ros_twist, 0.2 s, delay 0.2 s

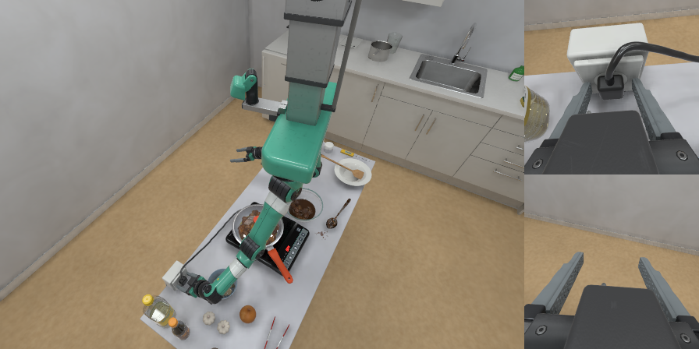R 397 -200 195, 91 0 -42, 0 -100 -1, 80. L 366 509 62, 79 -17 -59, -20 -98 1, 58. Base. Camera -127 819 1346, 22 -61 -76, -94 -33 0

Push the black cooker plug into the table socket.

right_twist: {linear: {x: 0.000, y: 0.000, z: 0.000}, angular: {x: 0.00, y: 0.00, z: 0.00}}
right_gripper: {position: 0.080}
left_twist: {linear: {x: -0.104, y: 0.022, z: 0.132}, angular: {x: 0.00, y: 0.00, z: 0.00}}
left_gripper: {position: 0.058}
cmd_vel: {linear: {x: 0.000, y: 0.000}, angular: {z: 0.00}}
